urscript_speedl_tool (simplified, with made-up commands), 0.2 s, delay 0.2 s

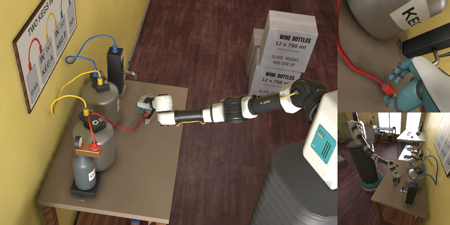R -14 1376 1456, 12 92 38, -83 -12 54, 31, tips 15 25 124, 24 70 125, 6 71 125, -10 40 66, -22 39 59. Base. Camera 2163, 5 69 73, 100 -7 0

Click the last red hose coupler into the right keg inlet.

speedl(in_tool([0.001, -0.002, 0.005, 0.00, 0.00, 0.00]), a=5)
rq_move(199)
set_thumb([-0.001, 0.005, 0.001])
set_index([0.000, -0.012, 0.000])
set_middle([0.000, -0.012, 0.000])
set_ring([0.000, 0.000, 0.000])
set_little([0.000, 0.000, 0.000])
set_base([0.000, 0.000, 0.00])
